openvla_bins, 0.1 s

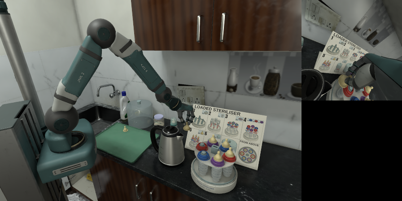R 190 117 917, 17 89 42, 91 -31 29, 4, tips 15 35 124, 24 54 125, 6 55 125. Base. Camera 752, -7 -92 -38

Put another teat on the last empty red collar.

141 137 121 130 132 131 0 128 128 128 128 128 128 128 128 128 128 128 128
